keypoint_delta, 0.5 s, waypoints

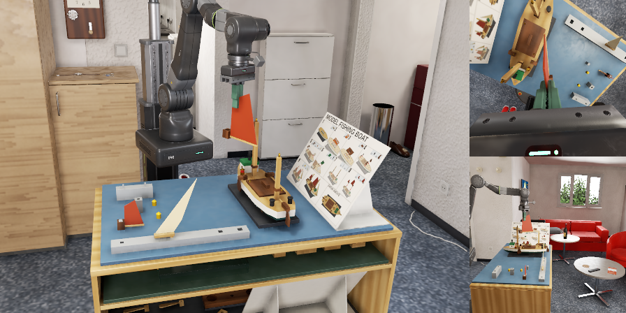R 15 339 1365, -1 100 0, -67 -1 -74, 2. Base. Camera 713, 1 35 94, 100 -3 0

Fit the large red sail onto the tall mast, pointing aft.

R584441554504499490500499511 B500500500
